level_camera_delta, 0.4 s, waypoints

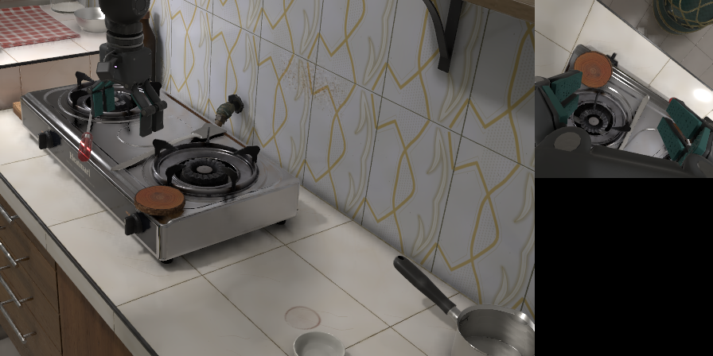R -216 581 1255, 0 100 1, -81 0 59, 112. Camera 836, 4 48 88, 100 -8 0

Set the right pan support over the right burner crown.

done
